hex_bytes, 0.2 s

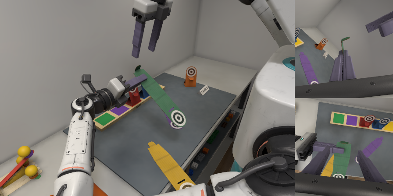R -13 206 634, -21 96 18, 64 0 77, 75. L -20 313 631, 64 -1 77, 43 -82 -37, 0. Base. Camera 1412, 0 53 84, 100 1 0

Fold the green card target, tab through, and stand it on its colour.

91F8047138019AD8032778008008008097FD393FF5800800800
